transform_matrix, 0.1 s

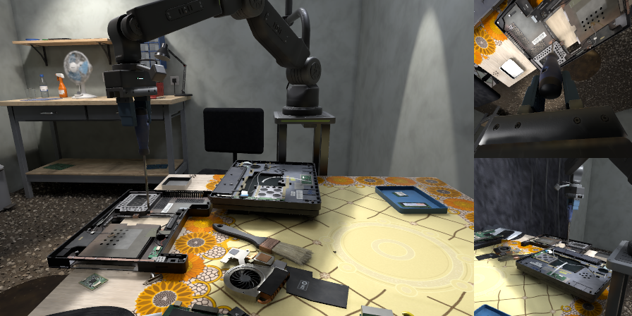R 409 411 947, -4 1 -100, 42 91 0, 30. Camera 124 1058 1032, 9 -96 -25, -100 -9 -2
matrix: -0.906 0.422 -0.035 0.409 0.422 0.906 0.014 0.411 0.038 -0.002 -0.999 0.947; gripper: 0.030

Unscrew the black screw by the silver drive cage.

matrix: -0.995 -0.091 -0.037 0.411 -0.091 0.996 -0.001 0.417 0.037 0.003 -0.999 0.944; gripper: 0.021
